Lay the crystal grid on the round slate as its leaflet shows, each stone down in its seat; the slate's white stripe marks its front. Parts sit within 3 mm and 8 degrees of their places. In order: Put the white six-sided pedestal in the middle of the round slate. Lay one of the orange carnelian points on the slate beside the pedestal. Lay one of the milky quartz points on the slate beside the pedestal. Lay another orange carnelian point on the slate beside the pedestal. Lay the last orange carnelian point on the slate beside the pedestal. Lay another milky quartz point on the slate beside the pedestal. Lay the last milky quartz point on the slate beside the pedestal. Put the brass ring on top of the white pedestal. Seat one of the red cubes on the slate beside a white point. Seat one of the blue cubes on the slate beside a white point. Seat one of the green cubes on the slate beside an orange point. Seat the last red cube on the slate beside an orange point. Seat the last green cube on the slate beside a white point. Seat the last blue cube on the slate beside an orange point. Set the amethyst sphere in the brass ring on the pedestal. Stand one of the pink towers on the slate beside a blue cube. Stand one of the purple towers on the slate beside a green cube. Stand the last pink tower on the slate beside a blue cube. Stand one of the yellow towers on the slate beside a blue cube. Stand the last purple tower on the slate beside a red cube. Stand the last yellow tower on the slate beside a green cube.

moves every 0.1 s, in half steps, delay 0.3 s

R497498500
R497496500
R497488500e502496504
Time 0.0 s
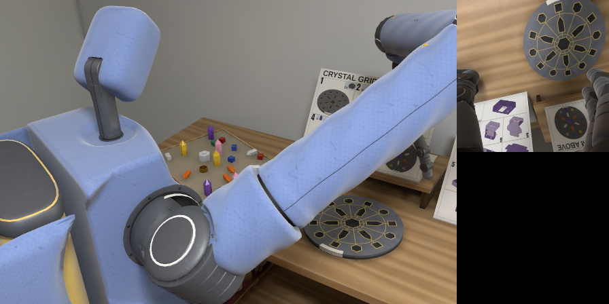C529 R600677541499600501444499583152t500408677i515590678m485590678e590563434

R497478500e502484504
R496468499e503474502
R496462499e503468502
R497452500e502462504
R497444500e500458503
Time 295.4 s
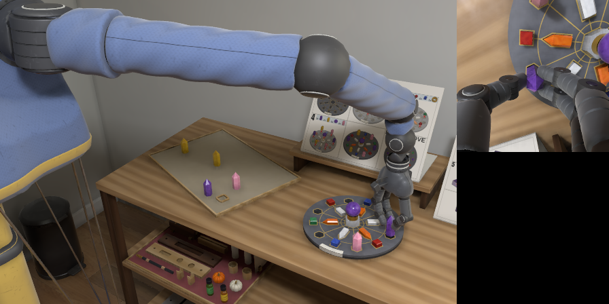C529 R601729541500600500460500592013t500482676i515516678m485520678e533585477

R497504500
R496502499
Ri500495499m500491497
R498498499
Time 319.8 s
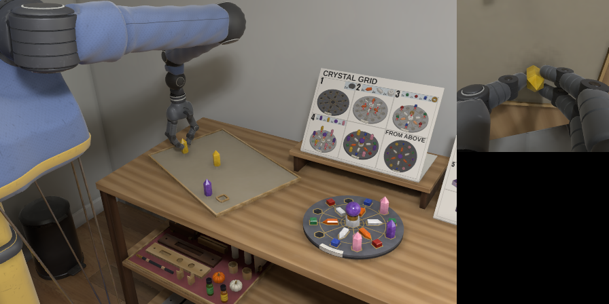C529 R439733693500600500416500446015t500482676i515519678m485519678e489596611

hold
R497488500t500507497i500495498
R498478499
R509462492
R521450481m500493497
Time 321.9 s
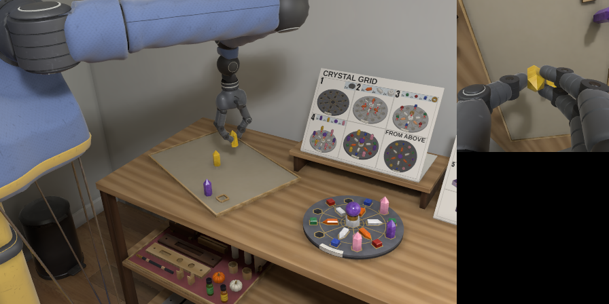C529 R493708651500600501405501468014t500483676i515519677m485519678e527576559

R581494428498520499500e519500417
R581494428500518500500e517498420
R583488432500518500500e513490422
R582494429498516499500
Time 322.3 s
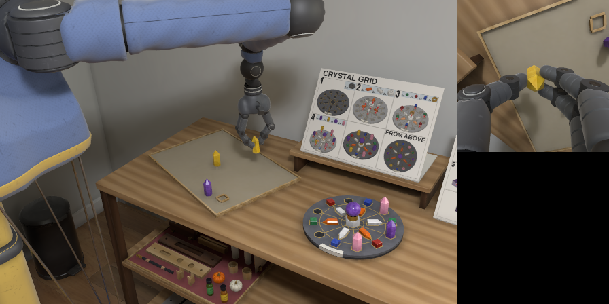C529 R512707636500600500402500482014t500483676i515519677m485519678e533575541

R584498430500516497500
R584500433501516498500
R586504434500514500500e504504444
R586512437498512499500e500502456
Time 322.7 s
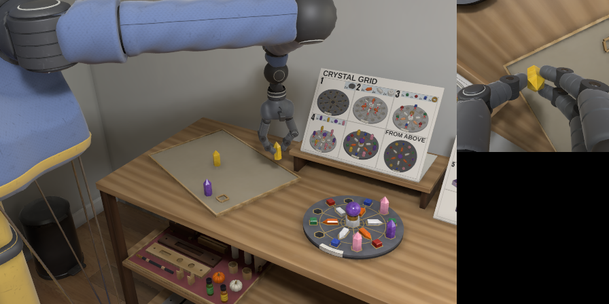C529 R527706623500600500400500494014t500483676i515519677m485519678e536573523

R587520443498512499500e499512462
R588524445501512498500e501518471
R585536446501510498500e499520477
R586538451500508497500
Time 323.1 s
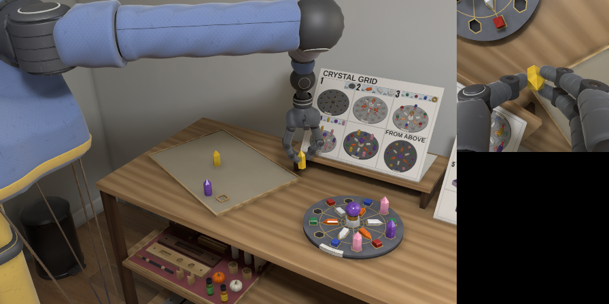C529 R549709607500600500400500506014t500483676i515519677m485519678e537574510

R580540455500506497500
R569546464
R554546470
R536538482
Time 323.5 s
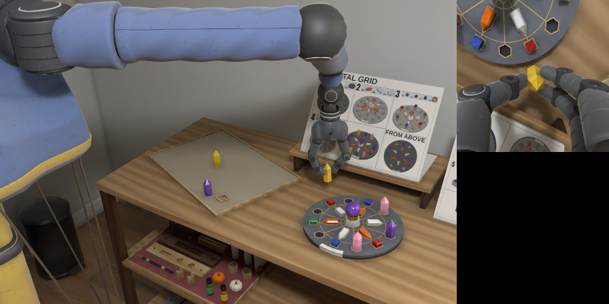C529 R568716595500600500401500513014t500483676i515519677m485519678e537577505

R516528489
R505518496
R498508499
hold
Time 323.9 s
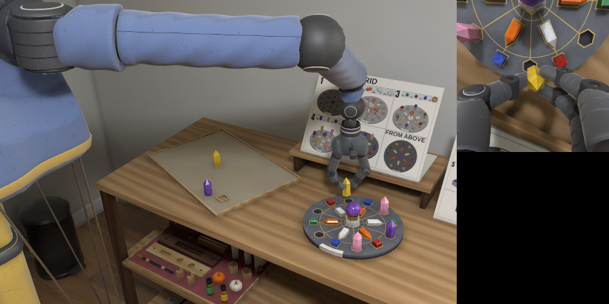C529 R581726589500600500401500515014t500483676i515519677m485519678e536583506

hold
hold
hold
hold
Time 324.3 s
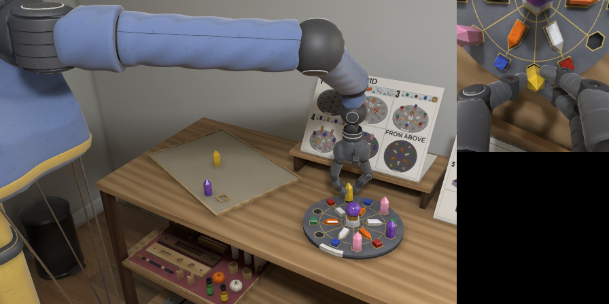C529 R582729588501600500401501514014t500483676i515519677m485519678e536584506

hold
R496494502
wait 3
R497498498
R498502499500500503500
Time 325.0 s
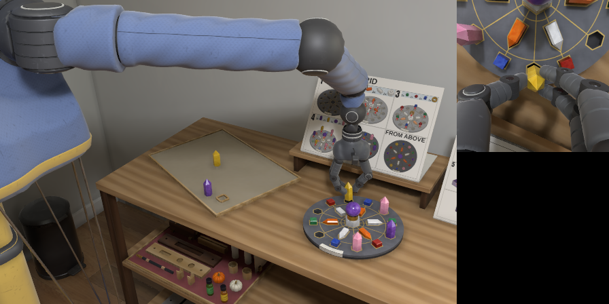C529 R581729588501600500401501514014t500483676i515519677m485519678e536584507

R498506499
R497506500
R497506500
R497504500
R498504499
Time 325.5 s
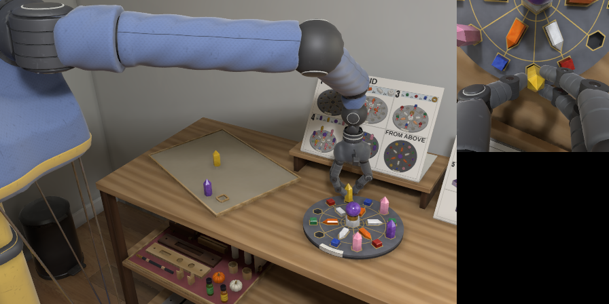C529 R582731588499600500401499514014t500483676i515519677m485519678e536585507

R498502499
R496500499
R496500499
hold
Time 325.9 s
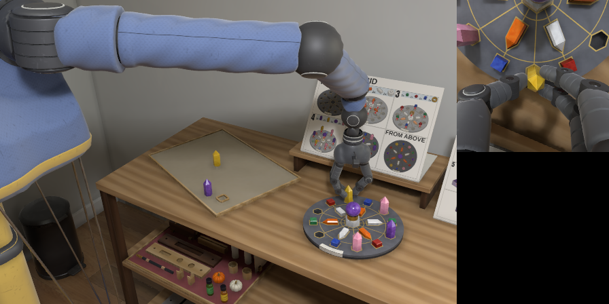C529 R582732588500600500401500514014t500483676i515519677m485519678e536586508

hold
Rt500507498i500495499m500494498
Rt500503499i500498499m500498499
Rt500499500i500501500m500501500
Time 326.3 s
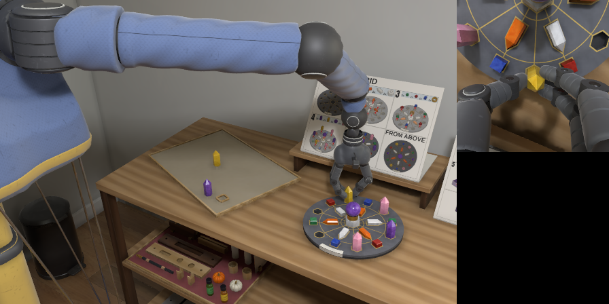C529 R582733588500600500401500514014t500483676i515519677m485519678e536587508

Rt500498500i500502500m500502500
Rt500497500i500504500m500503500
Rt500496500i500505500m500504500
Rt500491499i500508500m500508500
Rt500493499i500505500m500505500
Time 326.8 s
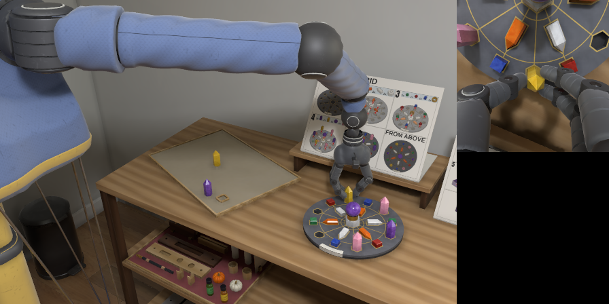C529 R582733588500600500401500514017t500480677i515520677m485520678e536587508

Rt500495500i500502500
R497496500
Rt500500501i500500501
R497494500
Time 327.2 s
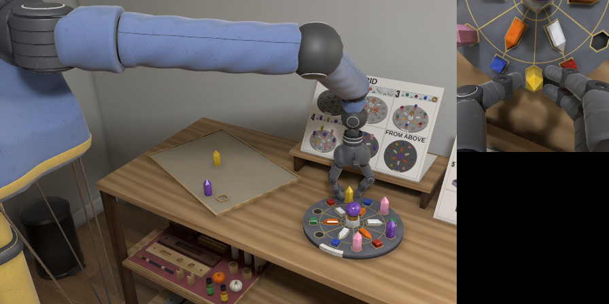C529 R582733588500600500401500514032t500472676i515527677m485526678e536587508

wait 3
R496486499
R496474499
R497456500e503478502
R496442502t500498500i500502500m500502501
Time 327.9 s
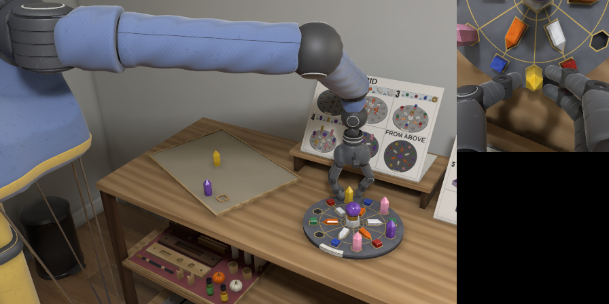C529 R582733588500600500401500514032t500472677i515527678m485526678e536587508

R482428504
R462426507499498502500m500502500
R436430512499494502500
R414438519500490500500
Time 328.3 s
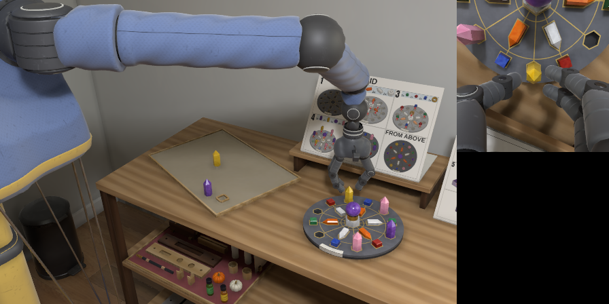C529 R581725588500600500401500514033t500472677i515527678m485527678e536581506

R402448522500486500500
R395458524499482502500e502478504
R392468525499478502500
R389476525499476502500
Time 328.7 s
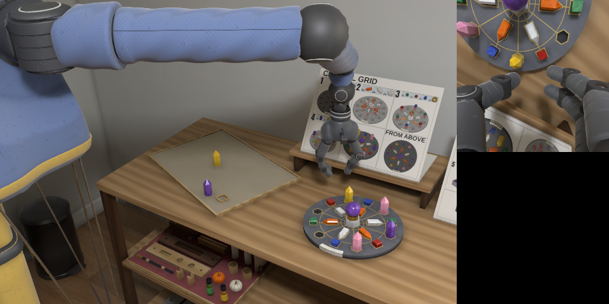C529 R570711591500600501401500510036t500470677i515529678m485528678e536575499

R389486522499474502500
R391490524499472502500
R388494524499470502500
R388494524499470502500e501494538
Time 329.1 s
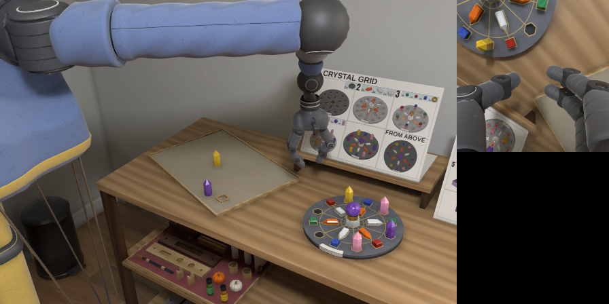C529 R548704596501600501400501495036t500470677i515529678m485529678e536570499

R389494522499470502500
R389492522499472502500
R389494522499474502500
R389496522500474503500e500506554
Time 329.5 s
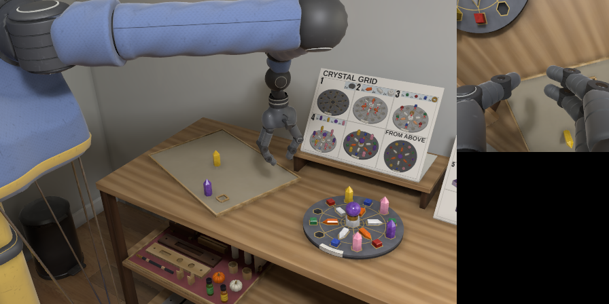C529 R525703601501600500403501474036t500470677i515529678m485529678e537570505

R391504524500476503500e496506562
R392512522499478502500
R395522522500480500500
R397532521500482500500
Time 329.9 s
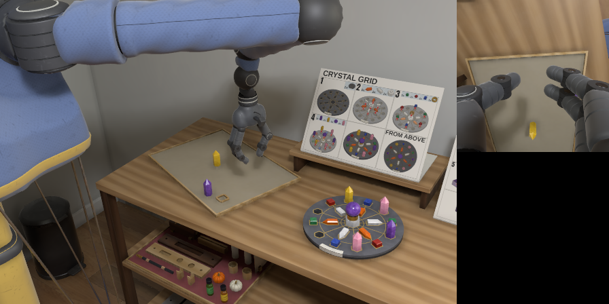C529 R501702606500600500411500455036t500470677i515529678m485529678e537570516

R405544517499488502500
R419550515500492503500e485540561
R443550510502496501500e486540542
R461544506e490536527
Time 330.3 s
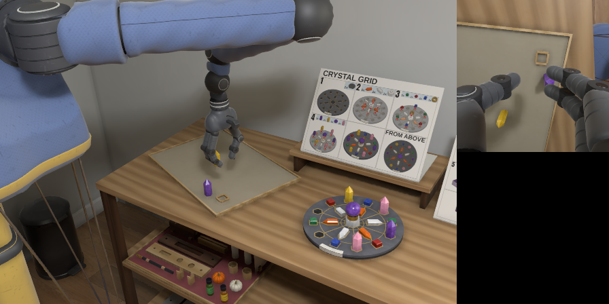C529 R479707611501600500418500442036t500470677i515529678m485529678e535575532

R479532502e493528512
R488520499e498520499
R494508501
hold
